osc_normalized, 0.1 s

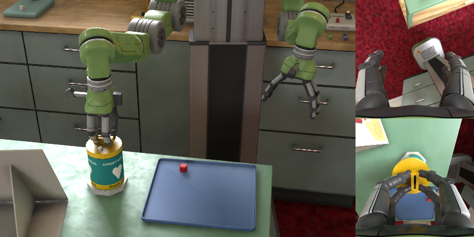R 555 -353 143, 0 -1 -100, -99 13 -1, 10, tips 18 -12 146, 18 14 145, -18 13 146, -18 -13 146. L 358 157 137, 4 -13 -99, -49 -87 10, 126, tips 18 74 147, 18 -74 147, -18 -74 147, -18 74 147. Base. Camera 1657 -122 867, -86 -3 -52, -3 100 -1

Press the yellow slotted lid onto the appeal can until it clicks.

[0.000, 0.000, 0.003, 0.000, 0.000, 0.000, 0.83, 0.000, -0.032, 0.010, 0.000, 0.045, 0.013, 0.000, 0.048, 0.014, 0.000, -0.045, 0.013, 0.000, 0.000, 0.000, 0.000, 0.000, 0.000, -1.00, 0.000, 0.000, 0.000, 0.000, 0.000, 0.000, 0.000, 0.000, 0.000, 0.000, 0.000, 0.000, 0.000, 0.000, 0.000]
